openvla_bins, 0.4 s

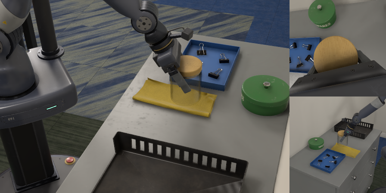R 120 -52 1282, 53 70 47, -10 60 -79, 90. Camera 846, -4 -79 -61

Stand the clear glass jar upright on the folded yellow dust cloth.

107 124 159 129 119 121 185
